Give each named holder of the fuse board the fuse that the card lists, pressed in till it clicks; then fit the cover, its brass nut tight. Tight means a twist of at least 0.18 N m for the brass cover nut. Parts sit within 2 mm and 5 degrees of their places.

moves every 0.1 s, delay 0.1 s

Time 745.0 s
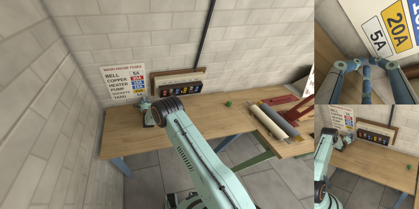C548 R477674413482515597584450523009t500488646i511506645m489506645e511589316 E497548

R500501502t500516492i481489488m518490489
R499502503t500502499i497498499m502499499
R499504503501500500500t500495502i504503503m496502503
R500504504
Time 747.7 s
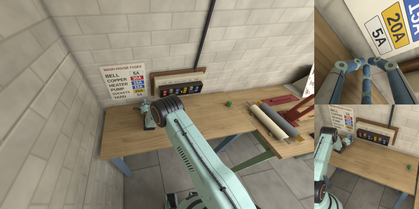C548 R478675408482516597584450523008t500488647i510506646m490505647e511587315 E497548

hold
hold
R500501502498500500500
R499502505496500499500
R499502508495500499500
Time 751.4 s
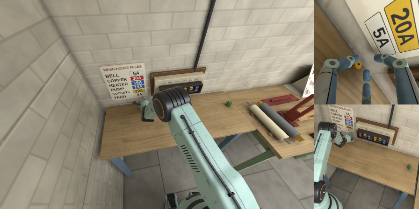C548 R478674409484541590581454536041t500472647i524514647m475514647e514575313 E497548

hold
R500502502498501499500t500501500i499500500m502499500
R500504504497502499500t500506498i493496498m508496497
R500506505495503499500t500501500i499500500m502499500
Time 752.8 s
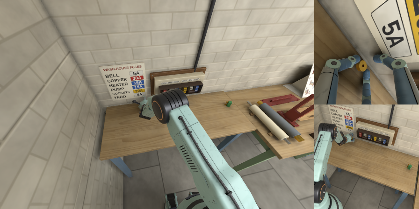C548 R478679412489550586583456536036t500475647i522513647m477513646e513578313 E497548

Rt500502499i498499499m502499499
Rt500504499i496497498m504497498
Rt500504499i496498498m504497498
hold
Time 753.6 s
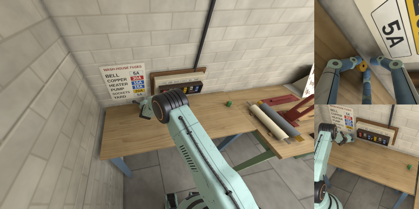C548 R478679412489550586583456536024t500479646i515509644m482511645e513578313 E497548

Rt500504499i499499500m504496499
hold
hold
R500499500
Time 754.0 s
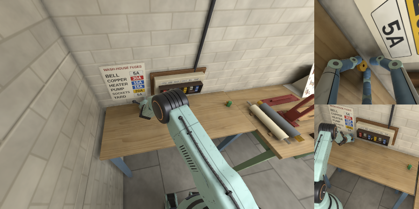C548 R478679412489550586583456536023t500479646i514508644m483511646e513578313 E497548

R500499499
R501498496t500505499i499500500m504495498
R503498492
R504499486
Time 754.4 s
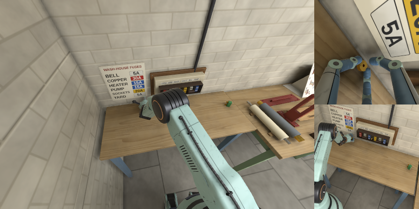C548 R478679410489550586583456536022t500479646i513508644m483511646e513578313 E497548

R505499481
R505500479
R506500478
R506500479
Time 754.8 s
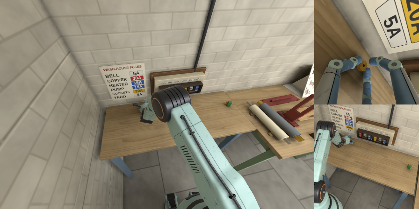C548 R480679402489550586583456536022t500480646i513508644m483511646e513573311 E497548

R506500479
R506500479
R506500479
R505501480
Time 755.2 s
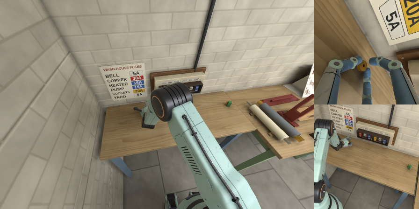C548 R483678393489550586583456536022t500480646i513508644m483511646e513569309 E497548

R505500482
R503501488
R501503494
hold
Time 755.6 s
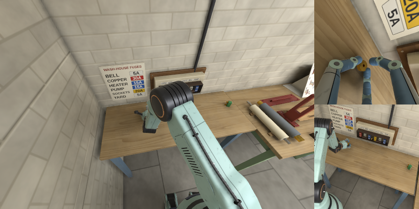C548 R485679386489550586583456536022t500480646i513508644m483511646e512566308 E497548

R500502500
hold
hold
Rt500505498m504494498
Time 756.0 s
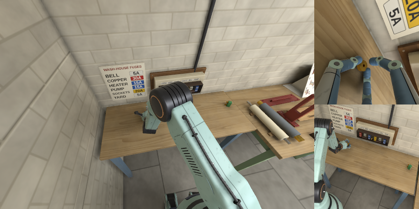C548 R485679386489550586583456536022t500480646i513508644m483511646e512567308 E497548

hold
Rt500504498m503495498
Rt500501499m501498499
Rt500499500i501501500m499501500
Rt500497500i503502500m497502500
Rt500495500i505503500m496502500
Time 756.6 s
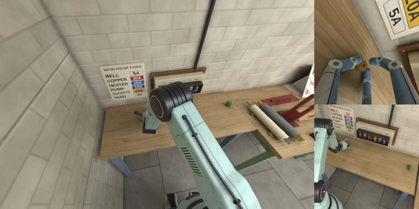C548 R485679386489550586583456536023t500479646i513508644m482512646e512567308 E497548

Rt500493500i508504502m494502500
Rt500495500i507504502m496501500
Ri506503502
hold
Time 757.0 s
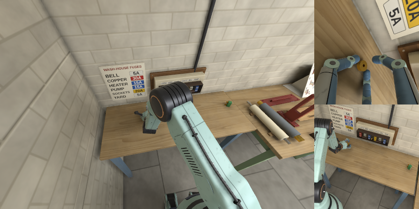C548 R485679386489550586583456536036t500473646i521512645m476514646e512567308 E497548

Rt500498501i503501501
Ri502501501
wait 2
R500497500t500497501
R500494500t500494501i503502500m497501500
R500490500499499499500t500496500
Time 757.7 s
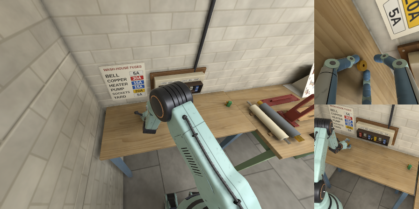C548 R485679386489550586583456536040t500472647i524514647m476514646e512566308 E497548

R500488500498497497500t500498500
R501489501494492492500
R501494501491486488500t500501500
R501496501489481485500
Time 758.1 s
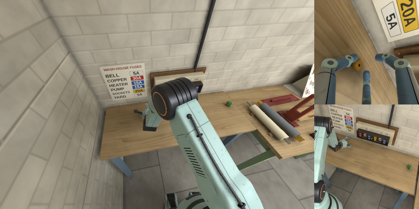C548 R485675386487554583578454542046t500468647i527515647m473515646e514561306 E497548

R501497502488479484500
R500497502488478484500
R501497501489477484500
R500497501490475484500
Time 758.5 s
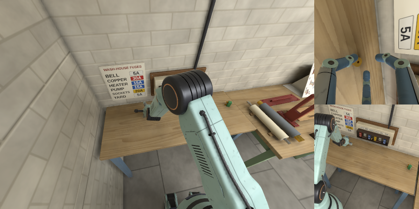C548 R485674386479571567549448570046t500469647i527516647m473515646e521555305 E497548

R500498502491474484500
R500498502492474485500
R500498502492473485500
R500498501492472485500
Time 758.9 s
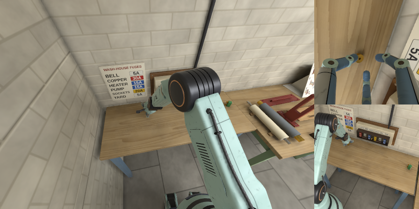C548 R485673386475584547506452588046t500469647i527516647m473515646e525554306 E497548

R500498501492472486500
R500498501492471486500
R499498502492471486500
R499499501492470486500
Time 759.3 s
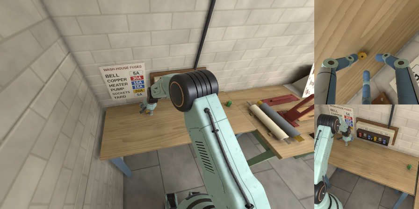C548 R485673386478594526458467585046t500469647i527516647m473515646e525557309 E497548

R499499501492471486500
R499499501492472486500
R499499501492473487500
R499500500494479491500
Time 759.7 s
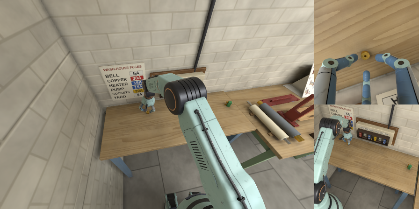C548 R485672386491599507421489560046t500469647i527516647m473515646e522567313 E497548

R499500500496487494500
R500500500498494497500
R500500500
hold
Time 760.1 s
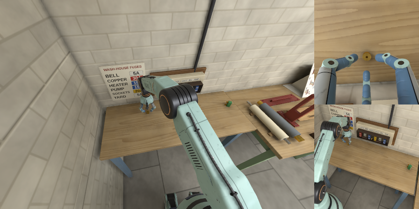C548 R485672386500600499409500541046t500469647i527516647m473515646e519574314 E497548

R500500500500500500500
R500501500
R500506500
R499512500
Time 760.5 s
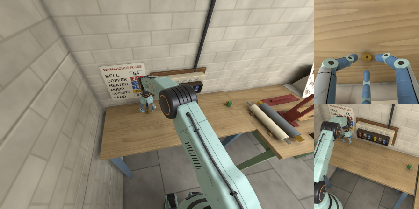C548 R485672386500600499409501541046t500469647i527516647m473515646e519574315 E497548

R500517501
R500518500t500507500i495497500m504498501
R500514500t500513500i490494500m510495501
R500509500t500513500i490494500m510494500
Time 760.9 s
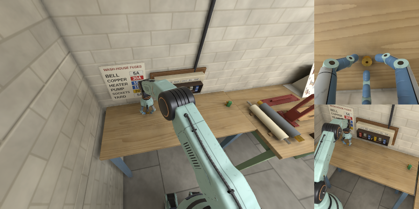C548 R485679386500600499409501541041t500473647i525514647m475514647e518578316 E497548

R500505500t500506500i491495500m510494500
Rt500504500i495497500
Rt500506497i494497497m506497497
Rt500517492i482490489m518490488
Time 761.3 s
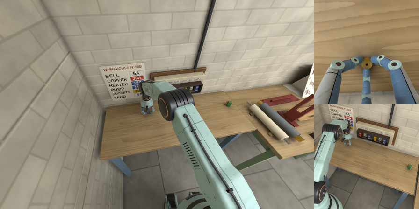C548 R485681386500600499409501541022t500482647i517510647m483509648e518579316 E497548

R500500500t500522487i474485482m526485481
R500496500t500520489i476486484m525486483
R500491500i478487485m524486484
R500480500t500517491i477492487
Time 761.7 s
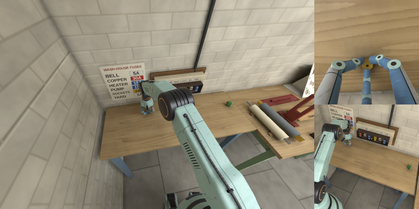C548 R485680386500600499409501541018t500485645i516506645m484510646e518579316 E497548

R501471500501499500500i477493487m523484484
R508471499504493501500
R515477497507487502500
R521483497511482502500
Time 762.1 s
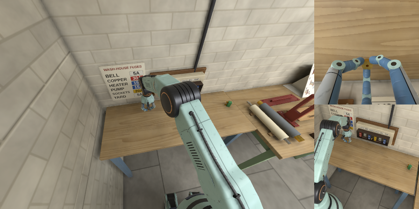C548 R487669386499600503406498534018t500485645i515507645m483510646e520570313 E497548

R525487496515478502500t500516491i477493487
R527489496517477501500
R527490496517478500500
R526490496518478498500
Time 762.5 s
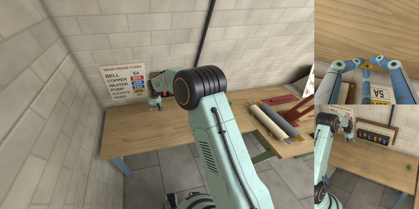C548 R497664385492597524400491502018t500486645i514508645m483509646e528552306 E497548

R526490496519479497500
R526490496519480496500t500515492i479493488m525486484
R526491496519481495500
R526491497520482494500
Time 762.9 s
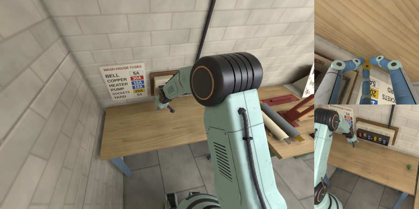C548 R509659383485587547405501469018t500486645i514508645m482509646e536541299 E497548

R527491497521483493500
R528491497522484491500
R527491497522485490500t500513494i482494491m523489487
R526491497522487489500t499514493i480493489m525488485
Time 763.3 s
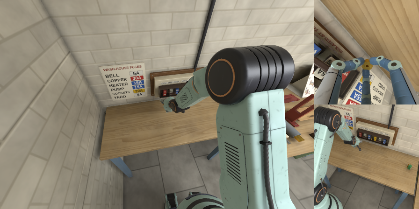C548 R520655382480571567417524449018t500486645i514509645m482509646e542536295 E497548

R526491497522488488500t499515492i479493488m526487483
R526491497522490487500t499515492
R526492497522491486500t499515492
R526492497523493485500
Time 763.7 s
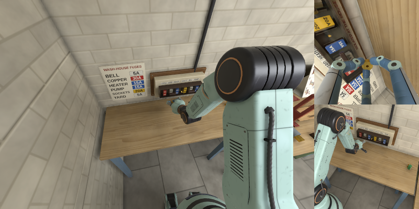C548 R531650381478551583434555449018t500486645i514509645m482509646e548537297 E497548

R526492498523494485500
R525493498523496485500
R525493498523497484500
R523493500522499484500
